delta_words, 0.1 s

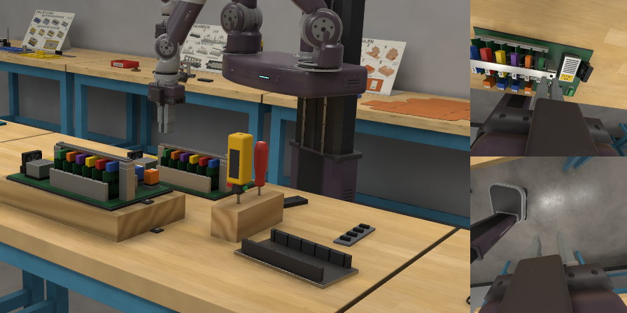R -212 285 2446, 0 100 0, -80 0 60, 34. L -173 409 1926, 0 100 1, -80 0 60, 9. Base. Camera 1415, 1 24 97, 100 -4 0

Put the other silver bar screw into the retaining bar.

R right 0 L left 5 down 8 away 5 tipaway 0 close 9 B500500500
